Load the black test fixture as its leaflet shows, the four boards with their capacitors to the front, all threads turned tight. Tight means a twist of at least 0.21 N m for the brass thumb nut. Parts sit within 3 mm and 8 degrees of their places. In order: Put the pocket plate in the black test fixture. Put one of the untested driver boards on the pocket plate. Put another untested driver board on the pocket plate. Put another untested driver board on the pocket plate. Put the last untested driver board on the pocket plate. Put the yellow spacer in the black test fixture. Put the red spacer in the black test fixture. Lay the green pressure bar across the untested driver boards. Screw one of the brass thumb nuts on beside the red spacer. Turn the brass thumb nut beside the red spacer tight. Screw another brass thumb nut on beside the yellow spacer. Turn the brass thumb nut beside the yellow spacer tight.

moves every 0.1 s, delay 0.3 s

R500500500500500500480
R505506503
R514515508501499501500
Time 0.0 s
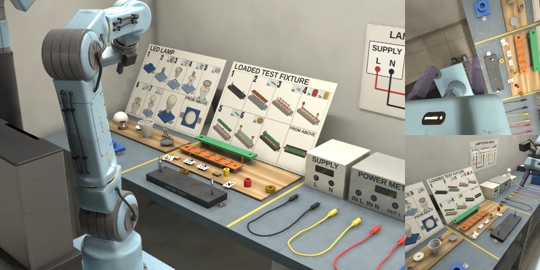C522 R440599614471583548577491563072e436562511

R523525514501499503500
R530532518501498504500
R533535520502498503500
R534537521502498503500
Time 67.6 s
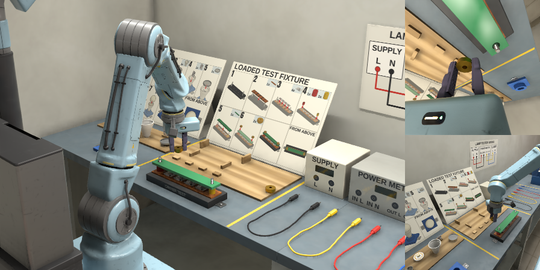C522 R477664626501600500407501464027e463567561

R493497494501456500500
R493497494501456500500
R493497494500456500500
R493498495500455499500
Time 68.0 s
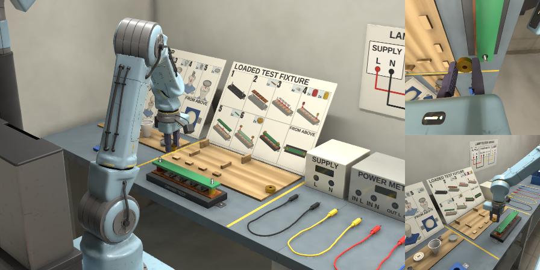C522 R473662624500600500450500413027e463566557

R493499494500455500500
R493500494500457500500
R495503496500465500500
R496506497500476500500
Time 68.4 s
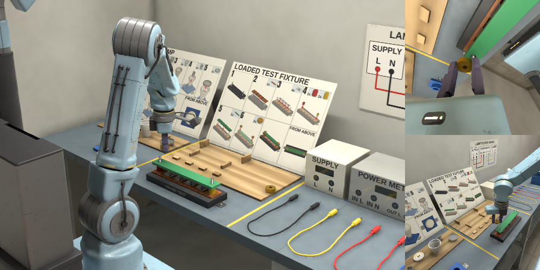C522 R470661621501600501515501401027e463565554

R498508498500487500500
R500506500
R500503501
R500502500
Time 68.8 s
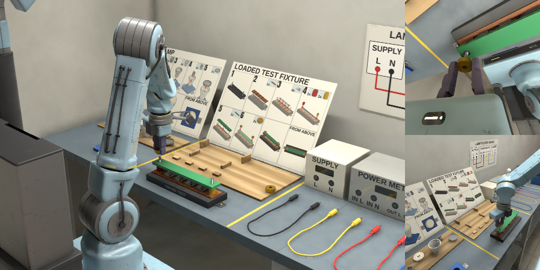C522 R468663619500600500558500418027e464565553

hold
hold
hold
R500500500
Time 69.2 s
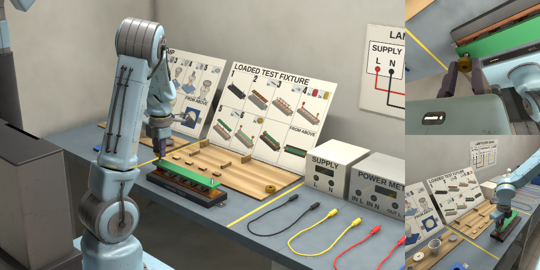C522 R468665619500600500559500419027e465565554

R501501500499500500500
R501503500
R500505501
R500506500
R500506500
R500505500500500501500
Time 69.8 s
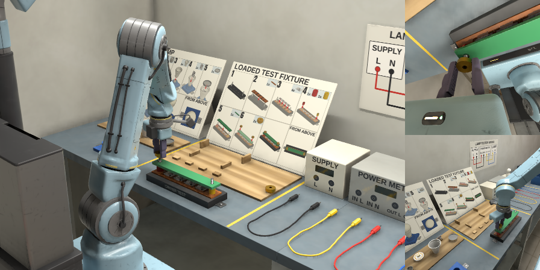C522 R469666619500600499559499419027e465565555

R500505500
hold
hold
R498501499500522500490
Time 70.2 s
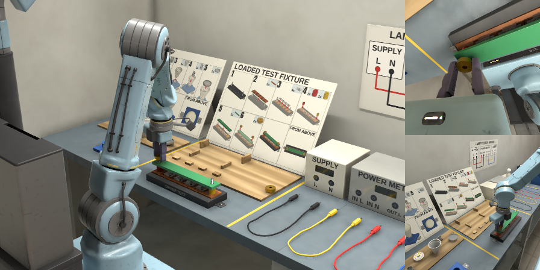C522 R469668619500600499559500419027e467566556

R495500498500544500500
R494500498500552500500
R494500499500550500500
R494500501500549500500
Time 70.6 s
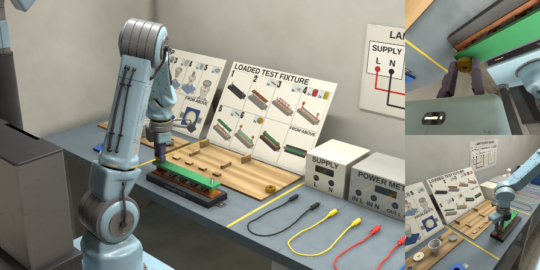C522 R468668619500600500539500408027e466566556

R494500502500550500500
R495500503500551500500
R495500504500549500500
R496500504500550500500
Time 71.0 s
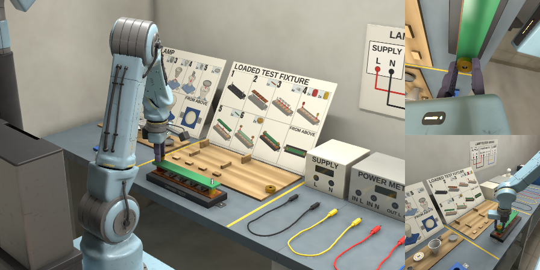C522 R465668619500600500463500407027e461565556

R497500505500550500500
R498500506500550500500
R499500506500550500500
R500500506501551500500
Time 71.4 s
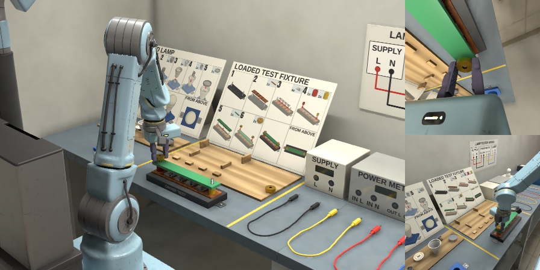C522 R463668620501600501409501458027e458565558

R501500506501551500500
R503500506500551501500
R504500505500552501500
R504500504500552500500
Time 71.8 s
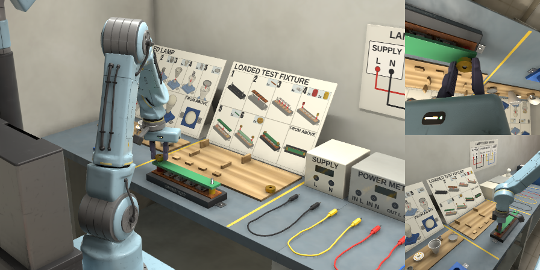C522 R463668623501600501405501532027e455565560

R505500503500552500500
R506500502500552500500
R506500501500552500500
R506500500501554500500
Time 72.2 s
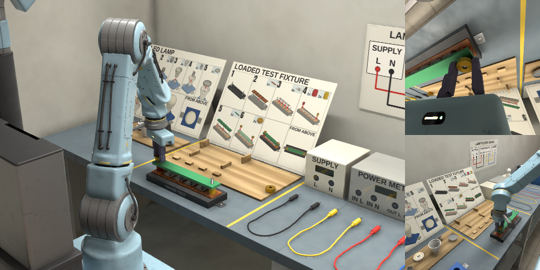C522 R465668625502600500456501590027e453566562

R506500499500553500500
R506500497501552500500
R505500496501552500500
R504500495500553501500
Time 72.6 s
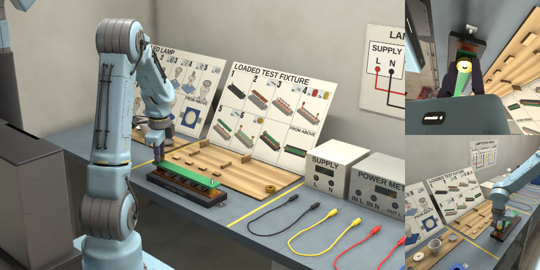C522 R467668625501600499534500594027e451566564

R503500495500552500500
R502500494500553500500
R501500494500552501500
R500500495500543500500
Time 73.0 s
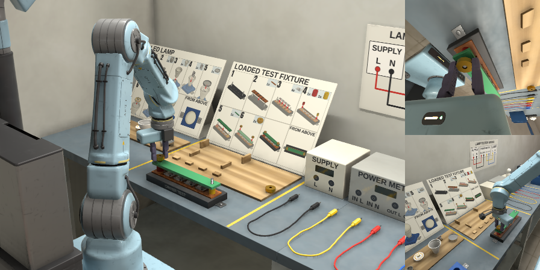C522 R469668623501600499591500542027e449566564

R500500497500522500500
hold
R500500500500501500500
hold
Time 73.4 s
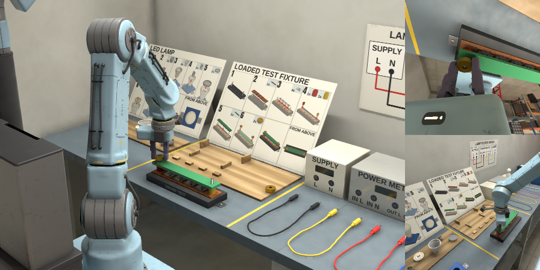C522 R470668621500600499597500476027e447566563

hold
R500500500500500500510
R500500500500500500508
hold
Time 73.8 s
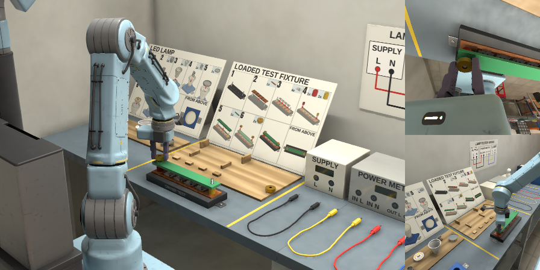C522 R470668621500600499597500474027e447566563

hold
R501500501500490500500
R502500504501469500500
R502500506501453500500
